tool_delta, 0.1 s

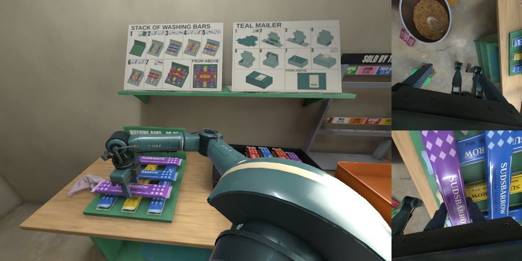R -247 426 358, -1 100 0, 9 0 100, 47. L -453 145 -53, 0 100 0, 57 0 82, 110. Base. Head -55 26. Camera 506, 0 44 90, 100 0 0

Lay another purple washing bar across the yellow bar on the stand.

R500500501500500500490 L500500500 B500500500
